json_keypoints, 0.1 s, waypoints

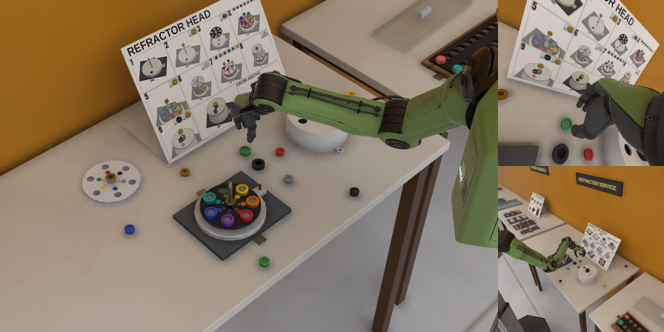R 528 -479 75, 0 0 -100, 46 -89 0, 37, tips 15 21 124, 24 73 125, 6 73 125, -10 40 66. Base. Camera 379 867 1286, 7 -71 -70, -99 -11 1
{"arm": {"points": [528.2, -478.4, 194.9, 515.1, -453.5, 74.8, 541.4, -504.0, 74.9], "thumb": [14.8, 20.9, 124.0], "index": [23.6, 72.7, 125.3], "middle": [6.0, 72.9, 125.4], "ring": [-10.3, 40.3, 66.0]}, "base": [0.0, 0.0, 0.000]}

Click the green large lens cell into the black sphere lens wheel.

{"arm": {"points": [527.9, -478.9, 179.8, 514.5, -454.3, 59.7, 541.6, -504.3, 59.9], "thumb": [15.0, 21.5, 124.2], "index": [23.8, 73.0, 125.1], "middle": [6.3, 72.1, 125.2], "ring": [-10.3, 40.3, 65.5]}, "base": [0.0, 0.0, 0.002]}
